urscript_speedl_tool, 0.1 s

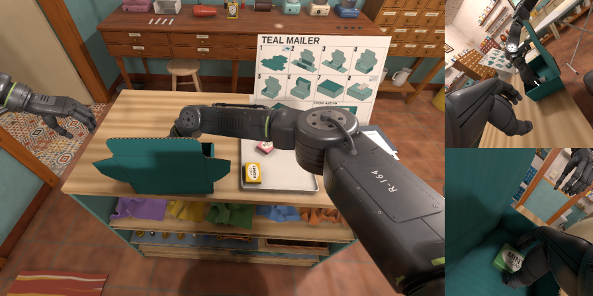R -169 521 358, -6 99 -14, -100 -5 3, 58, tips 13 4 105, 20 74 106, 5 75 105, -9 34 55, -18 33 50. L -362 383 372, 13 99 4, -95 14 -27, 41, tips 13 -13 104, 18 -67 105, 4 -67 105, -11 -67 102, -23 -68 91. Base. Head 0 50. Camera 1375, 0 77 64, 100 0 0

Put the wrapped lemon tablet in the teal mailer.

speedl(in_tool([0.020, 0.005, -0.150, 0.00, 0.00, 0.00]), a=5) # right
rq_move(72) # right
set_thumb([0.000, 0.000, 0.000]) # right
set_index([0.000, 0.000, 0.000]) # right
set_middle([0.000, 0.000, 0.000]) # right
set_ring([0.000, 0.000, 0.000]) # right
set_little([0.000, 0.000, 0.000]) # right
speedl(in_tool([0.000, 0.000, 0.000, 0.00, 0.00, 0.00]), a=5) # left
rq_move(123) # left
set_thumb([0.000, 0.000, 0.000]) # left
set_index([0.000, 0.000, 0.000]) # left
set_middle([0.000, 0.000, 0.000]) # left
set_ring([0.000, 0.000, 0.000]) # left
set_little([0.000, 0.000, 0.000]) # left
set_base([0.000, 0.000, 0.00])
set_head([0.00, 0.00])
